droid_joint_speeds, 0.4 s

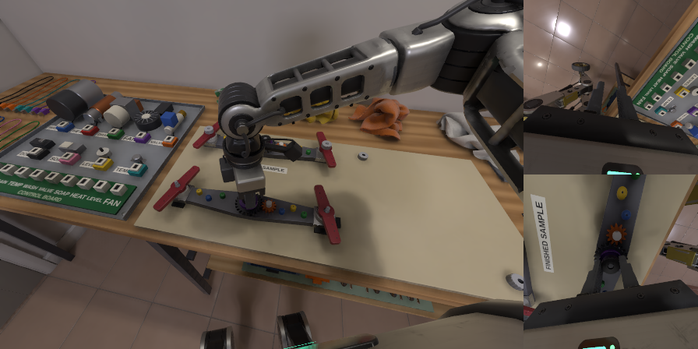R joints 99 19 -107 108 -87 74 -7, 368 -27 902, 0 0 -100, -100 -7 0, 30. L joints 98 96 -83 119 -83 104 -73, 301 430 1014, 0 0 -100, 100 -10 0, 24. Torso joints 397. Base. Head -10 49. Camera 117 -13 1267, 64 -11 -76, -17 -99 0

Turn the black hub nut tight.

[0.01, 0.00, 0.00, 0.00, 0.02, 0.00, 1.97, 0.77, 0.00, 0.00, 0.00, 0.00, 0.00, 0.01, 0.00, 0.78, -0.003, 0.000, 0.000, 0.000, 0.00, 0.00]
